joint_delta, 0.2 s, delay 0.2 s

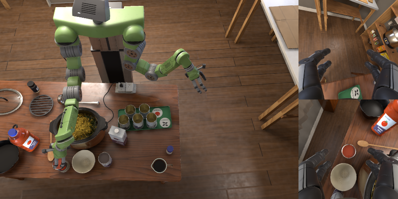R joints -5 46 47 20 105 128 -70, 705 -267 243, 17 -46 -87, -94 -35 0, 98, tips 18 -57 147, 18 57 146, -18 56 147, -18 -56 147. L joints 69 -13 70 96 136 138 -118, 281 626 303, 38 60 -70, 92 -17 35, 91, tips 18 54 146, 18 -53 147, -18 -54 147, -18 54 146. Torso joints 624. Base. Camera 998 257 1551, -45 2 -90, 3 100 1

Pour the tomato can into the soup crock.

R516448390571583369611502t500499500i500501500m500501500r500499500 L500500500500500500500499t500500500m500500500 B500500500
